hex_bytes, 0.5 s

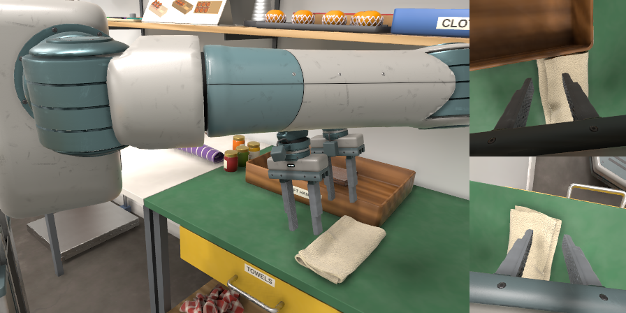R 172 439 709, 19 97 -15, -75 24 61, 50. L 299 439 863, 19 97 -15, 75 -24 -61, 50. Base. Camera 529, 1 36 93, 100 -3 0

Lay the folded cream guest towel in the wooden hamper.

7EA896A6979B80F7FE9B17FA7D9A7C86780E80396D800800800
